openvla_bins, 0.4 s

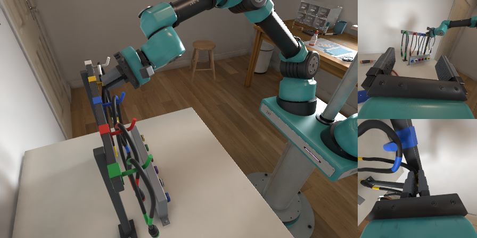R -190 -99 573, -84 54 -12, -33 -66 -67, 9. L 462 93 396, -95 -31 -7, 16 -64 75, 94. Camera 665, 1 -76 -65

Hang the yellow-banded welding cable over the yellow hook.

128 135 134 128 128 126 106 128 128 128 128 128 128 255
